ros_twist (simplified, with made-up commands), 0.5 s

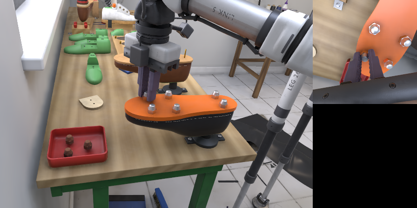R 729 -195 131, 0 0 -100, -26 97 0, 15. Camera 998 188 395, -52 -67 -53, -82 56 10

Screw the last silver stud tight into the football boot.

twist: {linear: {x: -0.001, y: 0.001, z: 0.000}, angular: {x: 0.01, y: -0.01, z: -1.91}}
gripper: {position: 0.007}
